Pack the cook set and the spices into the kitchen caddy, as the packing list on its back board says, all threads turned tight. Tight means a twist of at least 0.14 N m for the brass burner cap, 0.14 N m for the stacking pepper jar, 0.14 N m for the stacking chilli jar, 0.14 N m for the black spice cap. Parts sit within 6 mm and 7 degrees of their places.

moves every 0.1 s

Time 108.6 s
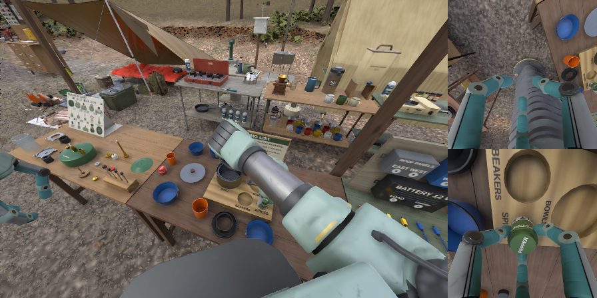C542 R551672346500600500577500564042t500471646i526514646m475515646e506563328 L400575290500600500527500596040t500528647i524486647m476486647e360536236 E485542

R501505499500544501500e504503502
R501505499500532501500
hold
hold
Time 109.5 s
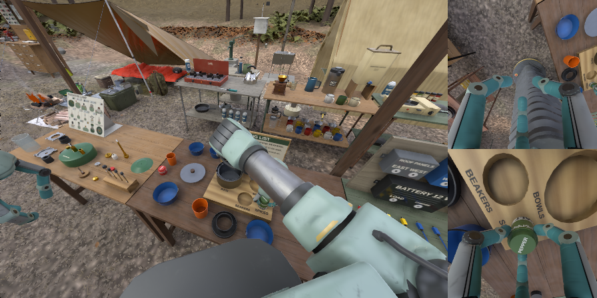C542 R551672346500600500594500535043t500471646i526515646m474515646e506563328 L400576290500600500527500596040t500528647i524486647m476486647e360536237 E485542

Rt500498500i502501500m499501500
R501499499t500497500i502501500m498501500
R501498499500499500500t500497500i503502500m497502500
R501497499500494500500t500495500i504503500m496503500
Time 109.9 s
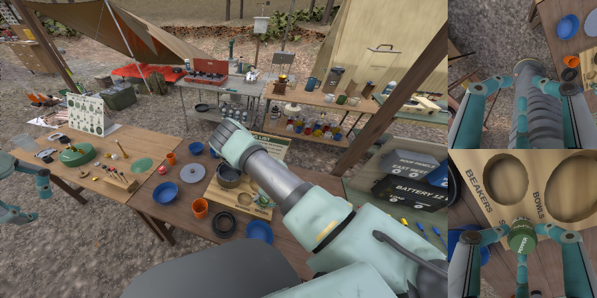C542 R551672345499600500594500535050t500467646i529516646m471516646e506562328 L400576290500600500527500596040t500528647i524486647m476486647e360536236 E485542

R501497499500486500500i503502500
R501498499500473500500m498501500
R501499499500462500500t500503501i496498500m504498500e500500500
R501499499500455500500t500511501i490495500m510494500
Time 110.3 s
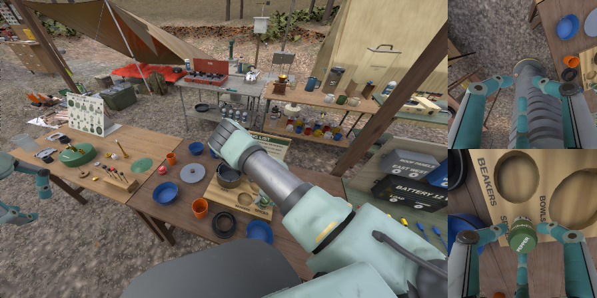C542 R551672345500600500585500553057t500463646i532518646m469518646e505563327 L400576290500600500527500596040t500528647i524486647m476486647e360536236 E485542

R501499499500455500500t500511500i490495500m510494500
R501499499500468500500t500502499i496498499m504498499
R501500499t500511495i483490492m518490492
R501501499t500522489i471483482m531483482
